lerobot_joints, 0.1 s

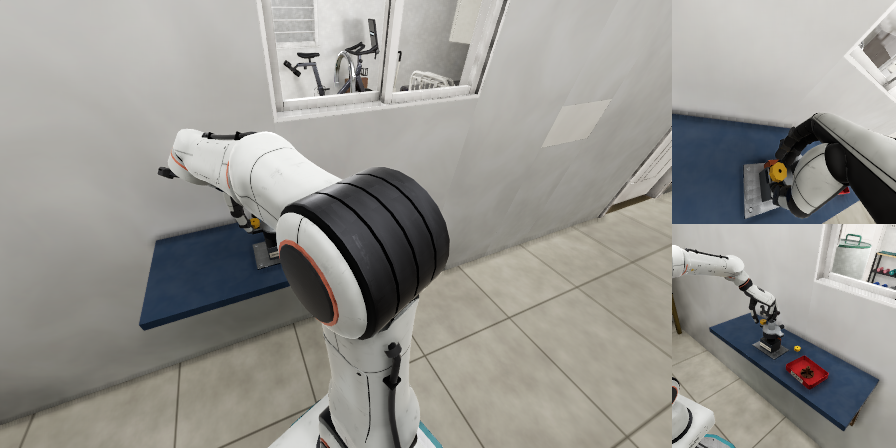R joints -2 1 105 -55 67 53, 608 -80 148, 1 -1 -100, 60 -80 1, 43, tips 17 35 176, 35 98 177, 9 101 178, -14 58 84, -31 58 75. Torso joints 336. Base. Camera 7 103 613, 60 -48 -64, -63 -78 0
{"j1.pos": -2.2, "j2.pos": 0.7, "j3.pos": 104.8, "j4.pos": -55.2, "j5.pos": 66.8, "j6.pos": 52.9, "grip.pos": 32, "thumb_x.pos": 16.7, "thumb_y.pos": 35.0, "thumb_z.pos": 176.0, "index_x.pos": 34.8, "index_y.pos": 97.8, "index_z.pos": 177.3, "middle_x.pos": 9.1, "middle_y.pos": 100.8, "middle_z.pos": 178.0, "ring_x.pos": -14.0, "ring_y.pos": 57.8, "ring_z.pos": 84.2, "little_x.pos": -31.1, "little_y.pos": 57.7, "little_z.pos": 75.4, "t1.pos": 336.4, "forward.pos": 0.0, "left.pos": 0.0, "turn_left.pos": 0.0}

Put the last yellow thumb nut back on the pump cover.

{"j1.pos": -2.2, "j2.pos": 0.8, "j3.pos": 104.7, "j4.pos": -55.2, "j5.pos": 67.1, "j6.pos": 52.8, "grip.pos": 33, "thumb_x.pos": 20.7, "thumb_y.pos": 34.0, "thumb_z.pos": 177.0, "index_x.pos": 33.8, "index_y.pos": 99.7, "index_z.pos": 178.3, "middle_x.pos": 9.1, "middle_y.pos": 98.8, "middle_z.pos": 178.0, "ring_x.pos": -14.0, "ring_y.pos": 56.8, "ring_z.pos": 87.2, "little_x.pos": -30.1, "little_y.pos": 55.7, "little_z.pos": 82.4, "t1.pos": 336.5, "forward.pos": 0.1, "left.pos": 0.1, "turn_left.pos": 0.0}
